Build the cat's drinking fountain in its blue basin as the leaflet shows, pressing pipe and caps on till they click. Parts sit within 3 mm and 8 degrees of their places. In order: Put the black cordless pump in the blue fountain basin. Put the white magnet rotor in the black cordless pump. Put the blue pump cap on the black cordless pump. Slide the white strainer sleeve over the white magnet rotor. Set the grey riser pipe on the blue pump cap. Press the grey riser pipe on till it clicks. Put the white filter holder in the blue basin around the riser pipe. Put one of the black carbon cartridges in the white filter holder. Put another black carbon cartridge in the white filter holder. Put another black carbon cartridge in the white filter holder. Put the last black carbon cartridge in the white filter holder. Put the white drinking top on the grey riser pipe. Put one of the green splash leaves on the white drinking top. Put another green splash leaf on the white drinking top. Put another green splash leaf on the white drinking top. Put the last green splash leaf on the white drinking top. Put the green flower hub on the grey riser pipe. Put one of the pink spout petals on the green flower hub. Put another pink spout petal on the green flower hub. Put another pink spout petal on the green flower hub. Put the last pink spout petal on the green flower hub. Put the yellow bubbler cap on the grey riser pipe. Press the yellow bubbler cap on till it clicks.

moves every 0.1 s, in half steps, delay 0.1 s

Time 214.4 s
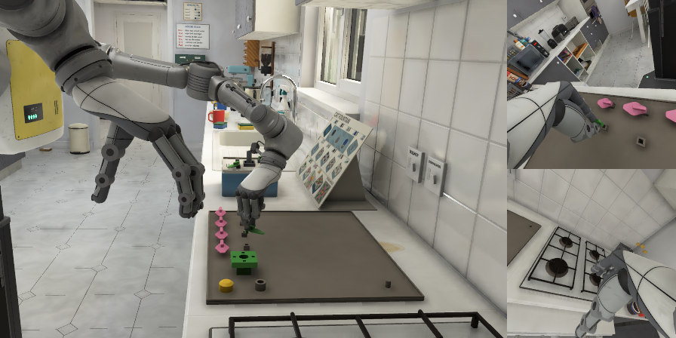C515 R468543382500600500597500475104t509490633i525612635m506613635r489613631e358479371 L500597509500600502554498584000t517460634i517441635m507451567r489454560e463516594

Re506504499 L485464601501436504500t500487495e474438624
Re506504499 L487472603501436504500t500487495e468434612
L487480601502436502500t500486495e462436597
L489484602501436504500t500486495e457434585
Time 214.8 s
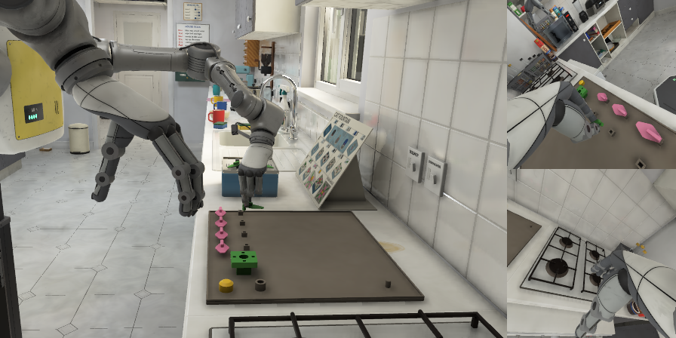C515 R468542382500600500597500475104t509490633i525612635m506613635r489613631e358479371 L498591530498600503510497599000t517460634i518441635m507451567r489454560e456501619

L489484603501436504500t500486495
L489484605501436504500t500486495
L487486605499436504500t500486495
L485486603499436504500t500486495
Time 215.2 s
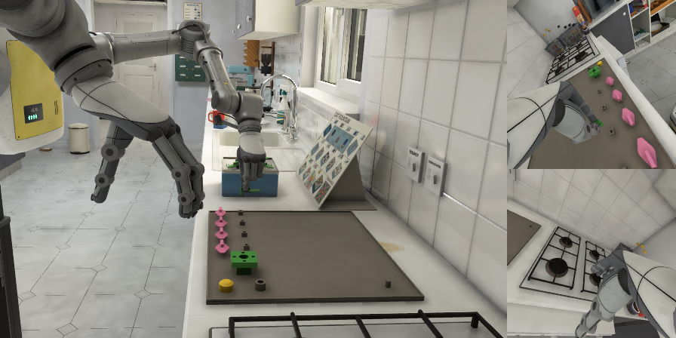C515 R468543382500600500597500475104t509490633i525612635m506613635r489613631e358479371 L496588552494600502464496593000t517460634i518441635m507451567r489454560e445486634

L483486601499436506500t500486495
L485488603499436506500t500486495
L489488605499436504500t500486495
L489486603499436504500t500486495
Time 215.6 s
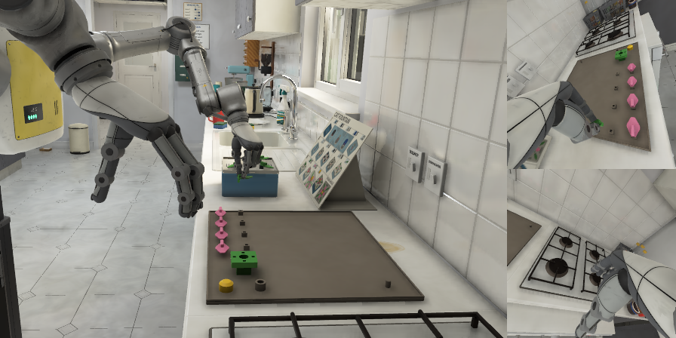C515 R468543382500600500597500475104t509490633i525612635m506613635r489613631e359480371 L493585573490599498425494566000t517460634i518441635m507451567r489454560e428491653

L489486603499436504500t500486495
L489486603499436504500t500486495
L489486603497436504500t500486495
L489488603498436502500t500486495
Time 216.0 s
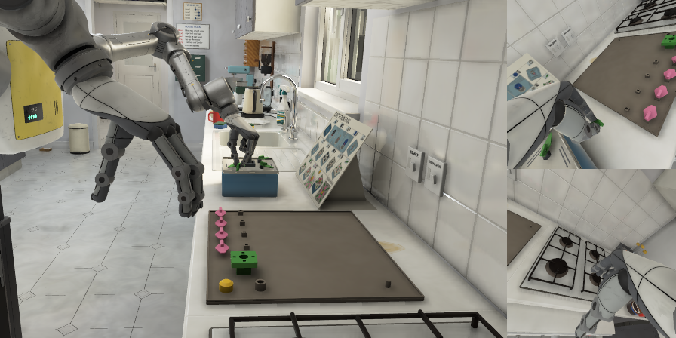C515 R468543382500600500597500475104t509490633i525612635m506613635r489613631e359480371 L491582595490599492404492525000t517460634i518441635m507451567r489454560e412492664

L489488603498436502500t500486495
L487486603497436504500t500486495e455482516
L487488603497436504500t500486495
L487490603498434502500t500486495
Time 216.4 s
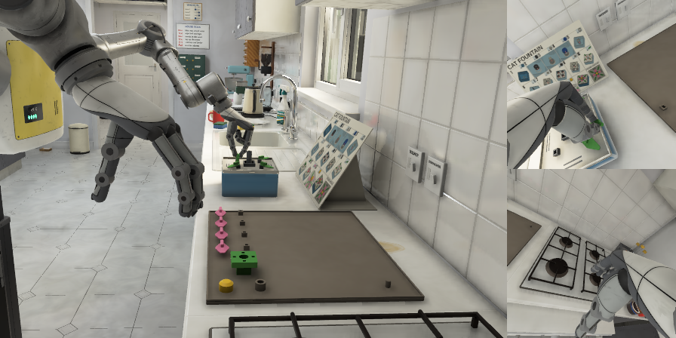C515 R468543382500600500597500475104t509490633i525612635m506613635r489613631e359480371 L489579617494599485403491478000t517460634i518441635m507451567r489454560e401489668

L487494603498434502500t500486495
L487500601498438502500t500486495
L488512599498440502500t499486495
L488526581498454502500t499486495
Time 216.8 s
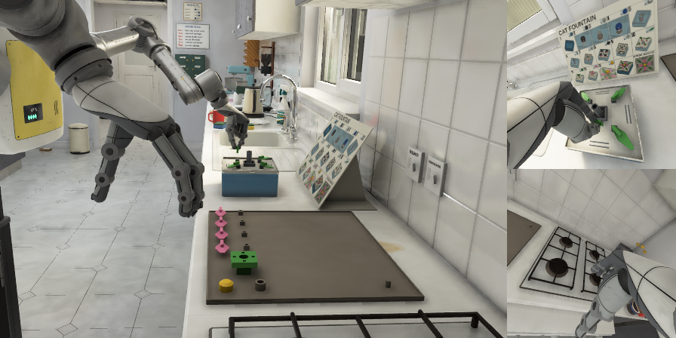C515 R468543382500600500597500475104t509490633i525612635m506613635r489613631e359480371 L486578638501598481423489437000t517460634i518441635m507451567r489454560e394488670

L493536549500476500500t499486495
L497534520t499486495
Lt499486495
L498502500t499486495
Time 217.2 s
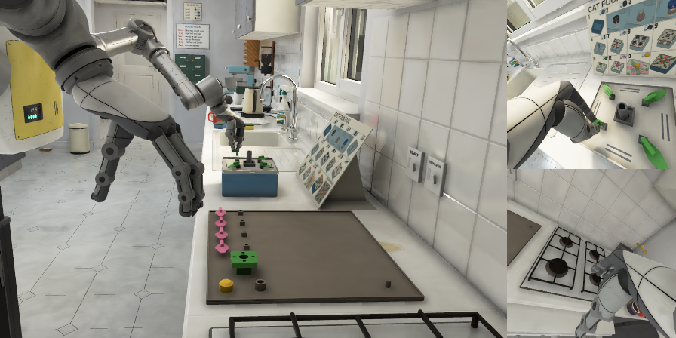C515 R468543383500600500597500475104t509490633i525612635m506613635r489613631e359480371 L485585647504598481434488425000t517460634i518441635m507451567r489454560e394490671

Lt499486495
Lt499486495
Lt499486495
Lt499486495
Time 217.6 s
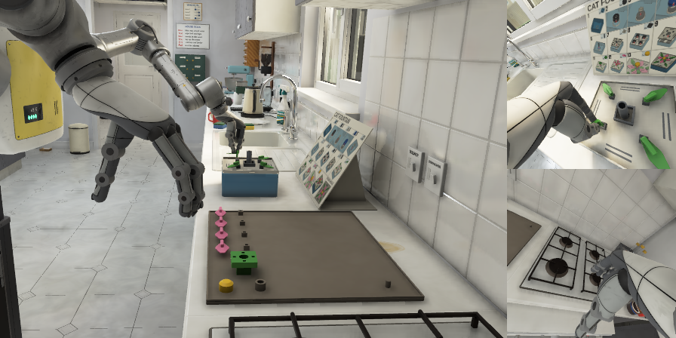C515 R468543382500600500597500475104t509490633i525612635m506613635r489613631e359480371 L485585647504598481434488425000t517460634i518441635m507451567r489454560e394490671

L498500500t499486495
L498500498t499486495
Lt499486495
L498498500t499486495
Lt499486495
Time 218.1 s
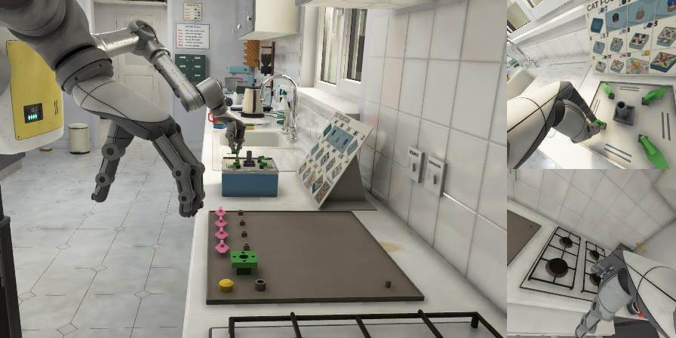C515 R468543382500600500597500475104t509490633i525612635m506613635r489613631e359480371 L485585647504598481434488426000t517460634i518441635m507451567r489454560e395490671

L498498502t499486495
L495498503499498494500t499486495
L493500505498496488500t499486495
L492504503t499486495
L494510499t499486495
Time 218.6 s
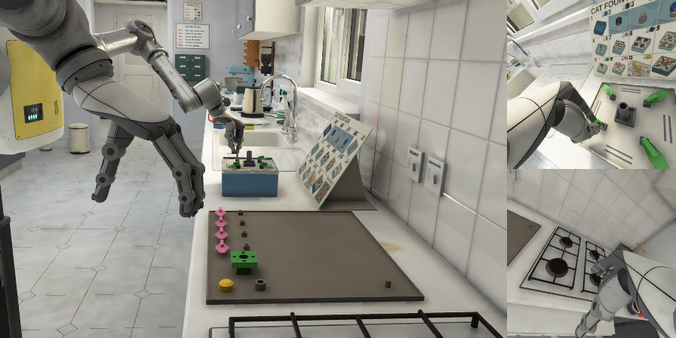C515 R468543382500600500597500475104t509490633i525612635m506613635r489613631e359480371 L485585648510598480435491424000t517460634i518441635m507451567r489454560e393490671

L498510500t499486495
L500508500t499486495
L498504500t499486495
L498506500t499486495
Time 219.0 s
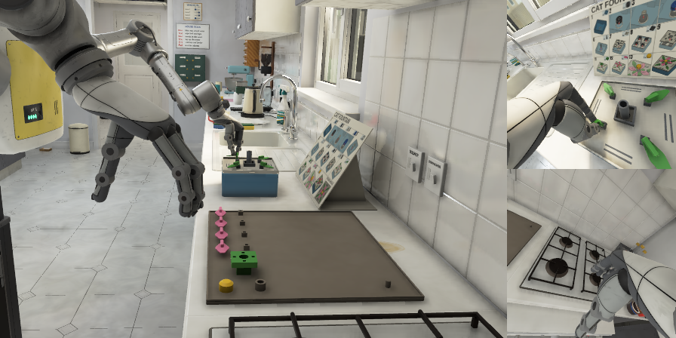C515 R468543382500600500597500475104t509490633i525612635m506613635r489613631e359480371 L485587648510598480435491424000t517460634i518441635m507451567r489454560e393491671

L497506504t499486495
L497506508502500500500t499486495
L500504502512500504500t499486495
L503500492523500507500t499486495e538506489
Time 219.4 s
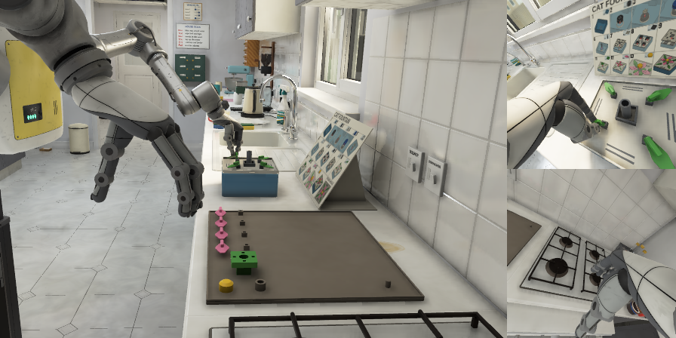C515 R468543382500600500597500475104t509490633i525612635m506613635r489613631e359480371 L485588649509598483435493424000t517460634i518441635m507451567r489454560e394491671

L504498486529500508500t499486495
L502496486527500506500t499486495
L499498492516500502500t499486495
L496498497t499486495
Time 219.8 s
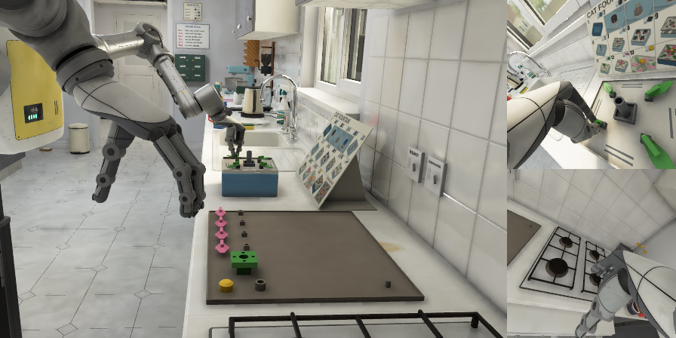C515 R468543382500600500597500475104t509490633i525612635m506613635r489613631e359480371 L486587647505600500435503424000t517460634i518441635m507451567r489454560e401493669

Lt499486495
Lt499486495
Lt498486495
L498500500502500502500t498486495
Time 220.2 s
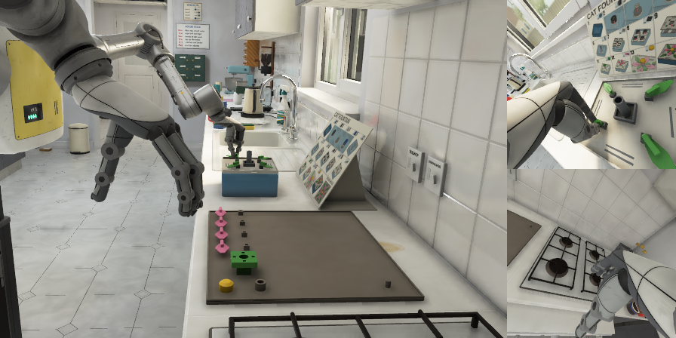C515 R468543382500600500597500475104t509490633i525612635m506613635r489613631e359480371 L485587647505600500435503424000t517460634i518441635m507451567r489454560e401493669

L500504498507498509500t498486495
L501508496510498514500t498486495
L501508496t498486495
L498506498503500505500t498486495
